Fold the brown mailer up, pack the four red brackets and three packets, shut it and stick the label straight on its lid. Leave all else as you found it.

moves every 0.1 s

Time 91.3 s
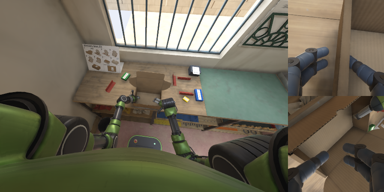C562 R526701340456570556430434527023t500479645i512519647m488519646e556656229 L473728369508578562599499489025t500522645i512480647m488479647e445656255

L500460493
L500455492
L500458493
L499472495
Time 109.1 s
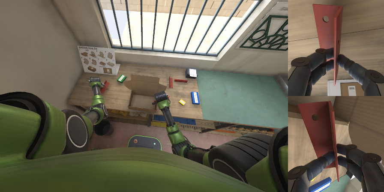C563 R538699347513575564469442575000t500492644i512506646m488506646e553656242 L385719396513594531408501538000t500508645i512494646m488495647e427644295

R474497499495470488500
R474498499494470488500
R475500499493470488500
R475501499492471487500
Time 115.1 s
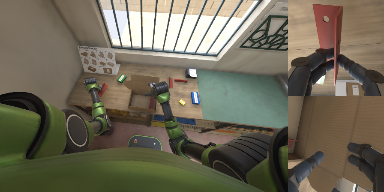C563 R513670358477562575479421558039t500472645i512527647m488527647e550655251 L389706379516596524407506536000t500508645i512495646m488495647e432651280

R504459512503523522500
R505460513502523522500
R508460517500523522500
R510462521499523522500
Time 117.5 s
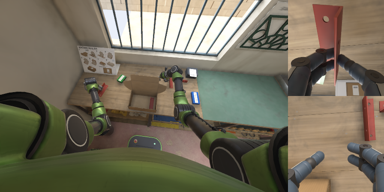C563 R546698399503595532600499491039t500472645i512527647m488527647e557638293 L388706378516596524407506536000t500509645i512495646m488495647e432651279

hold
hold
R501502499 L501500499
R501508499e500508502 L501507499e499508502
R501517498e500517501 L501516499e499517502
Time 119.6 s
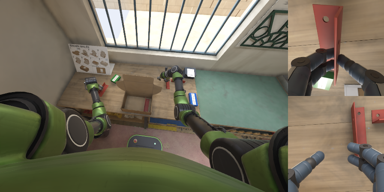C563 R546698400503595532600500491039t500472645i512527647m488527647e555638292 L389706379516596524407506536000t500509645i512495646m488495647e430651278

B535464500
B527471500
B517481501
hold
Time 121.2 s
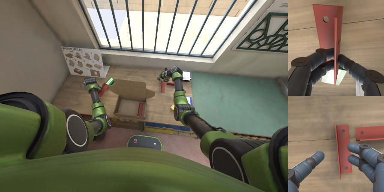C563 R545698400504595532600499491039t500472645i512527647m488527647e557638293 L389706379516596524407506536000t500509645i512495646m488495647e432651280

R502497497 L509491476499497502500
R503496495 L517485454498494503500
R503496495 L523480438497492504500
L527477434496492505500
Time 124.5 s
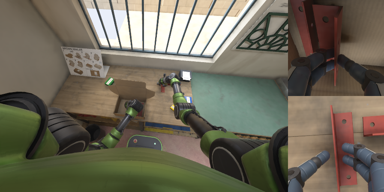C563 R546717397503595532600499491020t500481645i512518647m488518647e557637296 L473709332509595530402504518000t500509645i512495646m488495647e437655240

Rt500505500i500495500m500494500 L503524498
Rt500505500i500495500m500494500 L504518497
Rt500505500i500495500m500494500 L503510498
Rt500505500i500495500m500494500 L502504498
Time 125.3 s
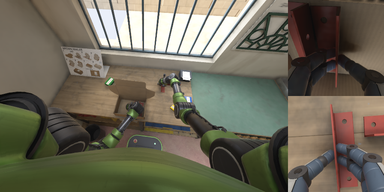C562 R546718398503595532600499491000t500491646i512508647m488508648e557636296 L474718332509595531402504518000t500509645i512495646m488496646e437655241

Rt500519489i500486492m500483491
Rt500525484i500481489m500478488
Rt500524485i500482491m500479489
Rt500523486
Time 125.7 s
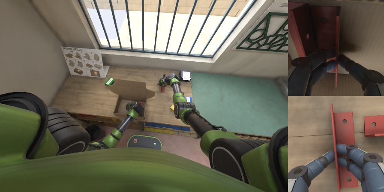C563 R546718398504595532600499491000t500493644i512507646m488507647e557636296 L474718331509595530402504518000t500509645i512495646m488496646e437655241

Ri500482491
R500499499
hold
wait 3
R500498499
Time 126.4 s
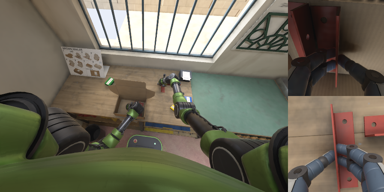C563 R546718398504595532600499491000t500493644i512507646m488507647e557636296 L474718331509595530402504518000t500509645i512495646m488496646e437655241

hold
hold
hold
R499487499 L500500499t500489495i500511494m500512494
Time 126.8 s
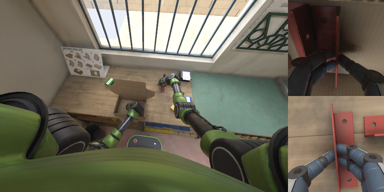C563 R546718398504595532600499491000t500493644i512507646m488507647e557636296 L474718331509595530402504518000t500509645i512495646m488496646e437655241

R499476499 L500498499t500501500i500501500m500501500
R499468499 L500492499t500501500i500499500m500499500
R500467499 L500483499t500502500i500497500m500497500
R500476499t500521488i500480490m500478489 L500470499t500502499i500496499m500496499
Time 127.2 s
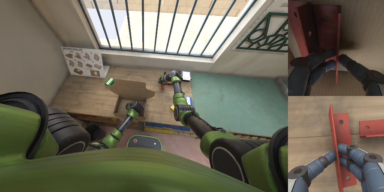C563 R545710398503595532600500491000t500494644i512508646m488507647e557639293 L474715331509595530402504518002t500512646i512493647m488494647e437655240

L499460498t500507500i500491500m500489500
R500494499 L499451496t500516499i500484500m500482500
R500497499 L499449495t500515500i500483500m500482500
L499462496t500510500m500487500
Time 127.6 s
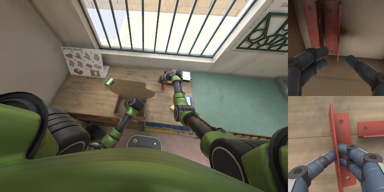C563 R545707398503595532600500491000t500493644i512508646m488507647e557639293 L474700331510595530402504518029t500525645i512479646m488479646e436655240

L500480497i500493500
Lt500501500
hold
hold
B500501500
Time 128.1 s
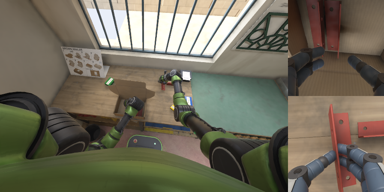C563 R545707398503595532600500491000t500493644i512508646m488507647e557639293 L474695330509595530402504518039t500529645i512473646m488473646e436655240

B500509500
B499523501
B499533501
B499532501
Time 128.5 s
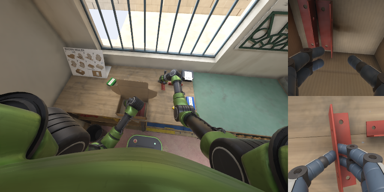C562 R544707398503595532600500491000t500493644i512508646m488507647e554639293 L472695330509595530402503518039t500529645i512473646m488473646e434655240

B499521501
hold
hold
hold
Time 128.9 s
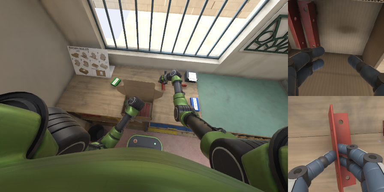C563 R547706398504595532600499491000t500493644i512508646m488507647e560639292 L476696330510595530402504518039t500529645i512473646m488473646e439655241

Ri500480489m500478488
hold
hold
hold
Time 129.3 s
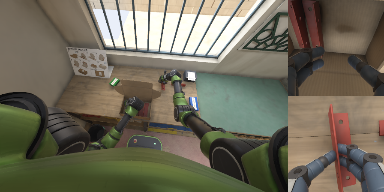C563 R545707398503595532600500491000t500493644i512508646m488507647e556639293 L474695330509595530402504518039t500529645i512473646m488473646e436655240

hold
L502499499
hold
hold
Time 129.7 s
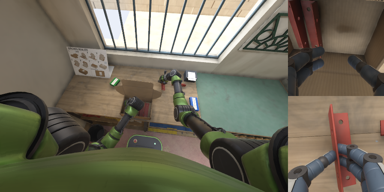C563 R545707398503595532600499491000t500493644i512508646m488507647e557639293 L474695330509595530402504518039t500529645i512473646m488473646e436655240

hold
R504496476499501500500 L478499508498501500500t500505500i500495500m500495500
R510493454498502500500 L457498518497502499500t500513500i500487500m500487500
R514492436498503500500 L441498524496502499500t500520500i500479500m500479500
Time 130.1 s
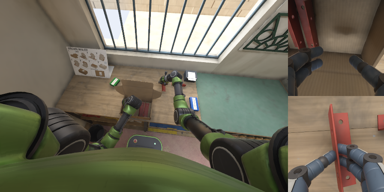C563 R547706391504595531599500490000t500493644i512507646m488507647e557643286 L468695333510595528402505519048t500533645i512468646m488468647e438655239

R514489432498504500500t500520489i500479489m500477487 L437498524496503499500t500525500i500474500m500475500
R512489430498504500500 L436499525497503500500t500522500i500477500m500478500
R510488431497504500500 L435501525497503500500
R505488431497504499500 L435503526498504500500
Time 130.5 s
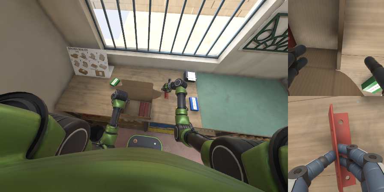C562 R551703372504595530599500486000t500493644i512507646m488506647e557653264 L449695341513596524403507522098t500558646i512443647m488443647e443656241

R501487431497504499500 L435504525499504500500
R494486431497504499500 L435506526501504501500
R486485433497503499500 L437507528502504501500m500499500
R476484436497503499500 L441510533503505501500
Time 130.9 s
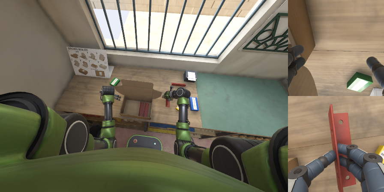C562 R550698346507596526598498481000t500493644i512507646m488506647e555656243 L425698351515597522404509527105t500562646i512439647m488440647e445656250

R467483441 L447511540504506501500
R458483447498501499500 L457513548506506500500
R451483455 L467513556508507500500
R444484466 L478514561511508499500
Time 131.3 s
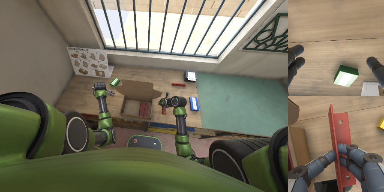C562 R537693327508597524598496479000t500493644i512507646m488506647e555656226 L410702367517595526406508535106t500562646i512439647m488439647e441656264

R439485478500499501500 L487514564513509498500
R435487490501498502500 L494515564515511498500
R433489499502497502500 L499515561516511498500
R431492505503497502500 L501510543513508499500
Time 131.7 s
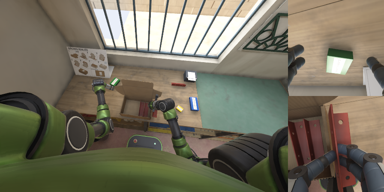C562 R516689322508597525598497481000t500493644i512507646m488506647e559656227 L406708389523590537412504547106t500562646i512439647m488439647e436653278

R431495509503497502500 L502504522508504499500
R431499511503497502500 L501500507
R432502513503497501500
R433505516504498500500
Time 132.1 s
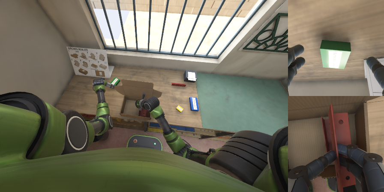C562 R492688326506596528599499484000t500493644i512507646m488506647e554656239 L407709394526587542413501550106t500562646i512439647m488439647e435652280

R438507518505499500500
R456505514
hold
hold
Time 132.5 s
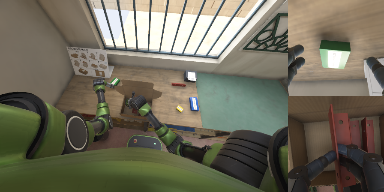C563 R476690330506595532599499485000t500493644i512507646m488506647e546656247 L407709394526587542413501550106t500562646i512439647m488439647e436652280

hold
hold
hold
R500499499
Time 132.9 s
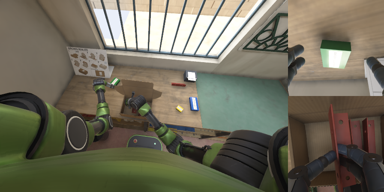C562 R475690331505595532599499485000t500493644i512507646m488506647e546656248 L407709394526587542413501550106t500562646i512439647m488439647e435652280

R500499499
R502501498 L502497500
R504502497t500519490i500479488 L503495500
R504502497 L503495500
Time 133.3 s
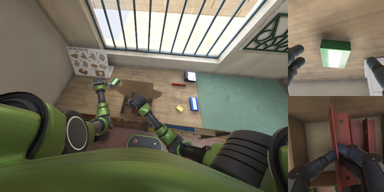C563 R476691331506595532599499485000t500493644i512507646m488506647e547656247 L407709395526587542413501550106t500562646i512439647m488439647e436652280

hold
L501498499
hold
hold
R499515502 L509506514t500495500i500505500m500504500
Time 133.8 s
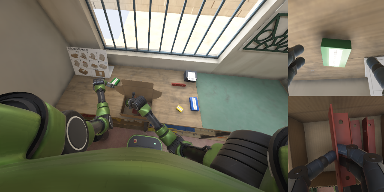C563 R476691330506595532599499485000t500493644i512507646m488506647e547656247 L407708395526587542413501550106t500562646i512439647m488439647e436651280

R498531503 L518514528500499500500
R498542503 L522520534i500505500m500504500
R499543502 L520523531t500495500i500505500m500504500
R500542500 L515524523t500495500i500505500m500504500
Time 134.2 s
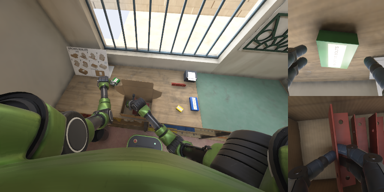C563 R475704332506595532599499485000t500493644i512507646m488506647e547656247 L413714405525587542413502549095t500556646i512445647m488444647e435648290

R501539498 L511523516t500495500i500505500m500505500
R503532497 L507516508t500495500i500505500m500505500
R505524497 Lt500495500i500505500m500505500
R505514498 Lt500495500i500505500m500505500
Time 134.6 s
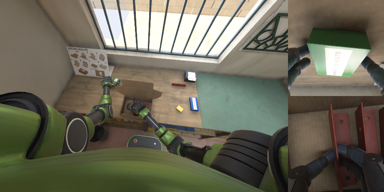C563 R475716332506595532599499485000t500493644i512507646m488506647e547656246 L416721409525587542413501549083t500550646i512450646m488449647e435644297

Lt500495500i500505500m500505500
Lt500495500i500506500m500505500
Lt500495500i500506500m500505500
Lt500495500i500506500m500505500
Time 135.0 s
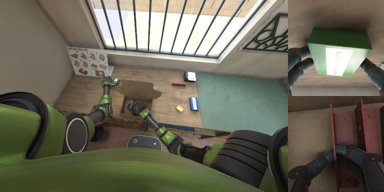C562 R476718332506595532599499485000t500492645i512506645m488506646e547656246 L416721409525587542413502549073t500545646i512454646m488455647e435644297

Lt500500499m500505500
Lt500501500i500506501m500505500
Lm500505500
Lm500499500
Li500505500m500499500
L500500500
Li500505500
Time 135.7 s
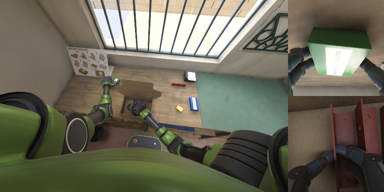C562 R476718332506595532599499485000t500492645i512506645m488506646e547656247 L416721409526587542413502549070t500545646i512457647m488458647e435644297

Li500505500
Li500505500
hold
Li500505500
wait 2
Lt500493500i500505500m500505500
Lt500482498i500514499m500514499
Lt500472494i500522496m500521496
Lt500473494i500523496m500522496
Lt500472493i500526495m500525495
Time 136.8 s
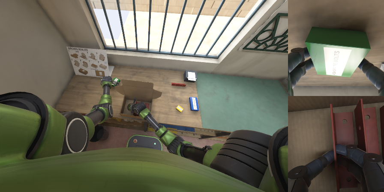C562 R476718332506595532599499485000t500492645i512506645m488506646e547656247 L416721410526587542413502549064t500540645i512459646m488459647e435644297

hold
Rt500521489i500481490
hold
R501500499t500511495i500490495m500488494 L500494499
Rt500499500i500499500m500499500 L500483499
R501496499t500498500i500501500m500501500 L500472500
R501488499t500498500i500503500m500503500 L501466500
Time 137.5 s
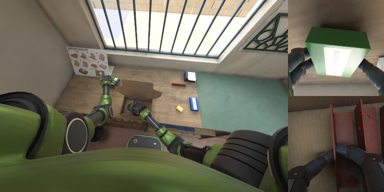C563 R476717331506595532599499485001t500489645i512508646m488507647e548656246 L416716409525587542413502549064t500540645i512460646m488459647e435645295

R500477499t500497500i500504500m500504500 L501470499
R500464498t500493500i500508500m500510500 L501480498
R500455497t500484500i500516501m500517500
R500448496t500485500i500516501m500516500
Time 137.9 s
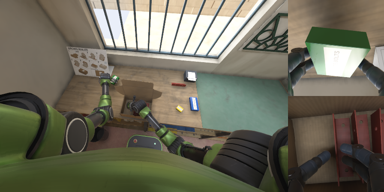C563 R476705331505595532599500485023t500479645i512519646m488519647e548656246 L416710409525587542413501549064t500540645i512460646m488459647e436646293

R500454496
R501471497
R501487498
Rm500501500
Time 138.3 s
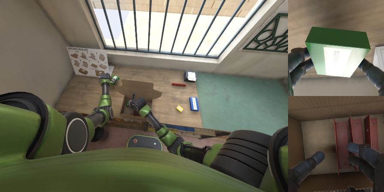C563 R476696330505595532599499485038t500472645i512527647m488527647e548656246 L416710409525587542413501549064t500540645i512460646m488459647e436646293

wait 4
R501500499
hold
hold
hold
R526499497498503501500t500492500i500508500m500508500 L498494475499497500500
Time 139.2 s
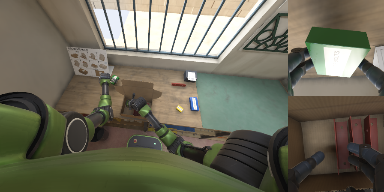C563 R476696330506595532599499485039t500472645i512527647m488527647e547656246 L416710409525587542413501549064t500540645i512460646m488459647e436646293

R551498495496507501500t500483500i500517500m500517500 L495490451497495500500
R570498492494509501500t500476500i500524500m500524500 L494487431496494501500
R575497491494510501500t500479500i500521500m500521500 L496484426496494501500
R576497491494511502500 L499484424495493501500
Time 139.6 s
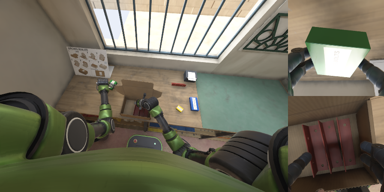C562 R499695329507597525597500475087t500447646i512551647m488551647e554656238 L414706387521589540409503542064t500540645i512460646m488459647e439653276

R575498492494512501500 L501484425495493501500
R575499494494512501500 L505484427495493501500
R575501496494513501500 L510484428495493501500
R576501499494513501500 L517483429495493501500
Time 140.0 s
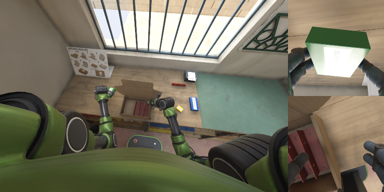C562 R524695327507598517592500461093t500444646i512554647m488554647e557656229 L415700363517591537406503534064t500540645i512460646m488460647e444656255

R576502502494513501500 L526481432495494501500
R575504506494512501500 L539481442496495500500
R575506510494512501500 L551481453497495499500
R575507513494512501500 L562483466498496498500
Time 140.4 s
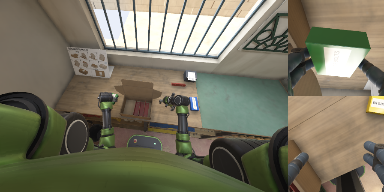C562 R550696330507599509586499448093t500444646i512554647m488554647e554656230 L429694344514593535404504528064t500540645i512460646m488460647e447655237

R575507515495512501500 L568484475499497498500
R574508515495511502500 L572488482500497498500
R574509515495511502500 L573492486501497498500
R575511514495512503500 L575496488503497499500
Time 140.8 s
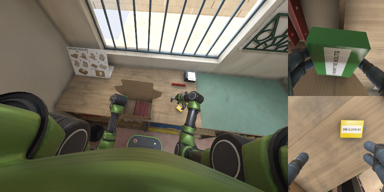C562 R575700334504600502578498437093t500444646i512554647m488554647e555656241 L453691338514592536403506523064t500540645i512460646m488460647e440654232

R570512513496512504500 L575499490504497499500
R550509509497509503500 L576501490505497500500
R526504504 L576503491506496500500
L577505493507495501500
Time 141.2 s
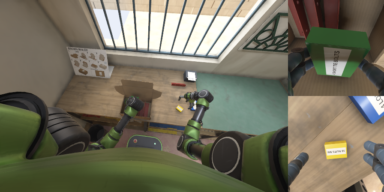C562 R590703337500600498572499430093t500444646i512554647m488554647e560655250 L478691335511590542402503519064t500540645i512460646m488460647e435655240

L572506494508494502500
L551504496506495501500
L528501498
hold
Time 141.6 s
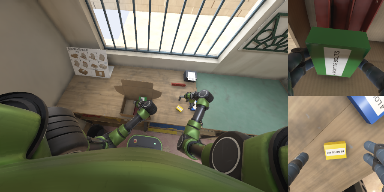C562 R590703337500600498572498430093t500444646i512554647m488554647e560655251 L493693334507587549401500514064t500540645i512460646m488460647e441656250

hold
hold
hold
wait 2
R499499500
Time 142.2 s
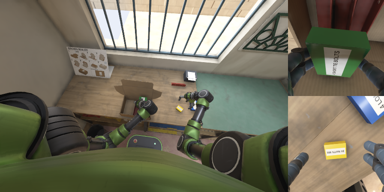C562 R590702337501600498572498430093t500444646i512554647m488554647e561655251 L494693335508587548401501514064t500540645i512460646m488460647e442656250

hold
hold
hold
R491514492t500504500i500497500m500497500 L499514500
R484529485t500505500m500496500 L499528501
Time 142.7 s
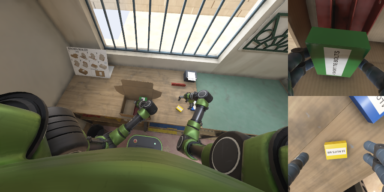C562 R589705336501600498572498430091t500446646i512553647m488553647e560656250 L494695335508587548401501514064t500540645i512460646m488460647e442656250

R481539482i500496500 L498538501
R485538485t500505500i500496500m500496500 L499537500
R491535491t500505500i500496500m500496500 L499531499
R496531495t500505500i500496500m500496500 L500523499
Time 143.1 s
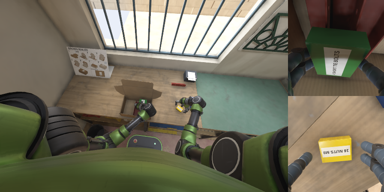C562 R584718332501600498572498430080t500452646i512549647m488549647e557656244 L494708335508587548401501514064t500540645i512460646m488460647e442656250

R498521497t500505500i500496500m500496500 L500514499
Rt500505500i500496500m500496500
Rt500505500i500496500m500496500
Rt500505500i500496500m500496500
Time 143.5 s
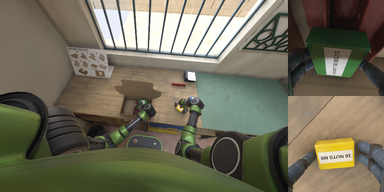C562 R584722332501600498572498430070t500457646i512544647m488544647e557656244 L494710335508587549401501514064t500540645i512460646m488460647e442656250

Rt500505500i500496500m500495500
Rt500505500i500496500
Rt500505500i500495500m500495500
Rt500505500i500495500m500495500
